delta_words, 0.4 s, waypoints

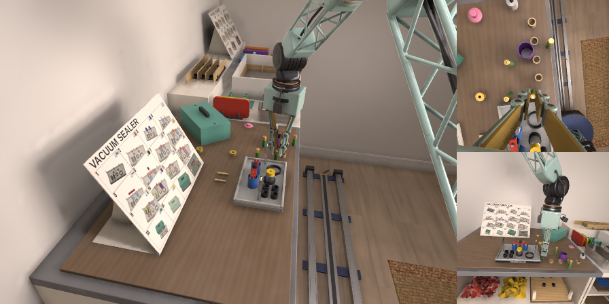R 194 604 949, 0 100 -1, 89 0 -45, 13. Base. Camera 674, 1 55 84, 100 -2 0

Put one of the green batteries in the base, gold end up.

R left 3 up 87 near 10 tipaway 0 close 3
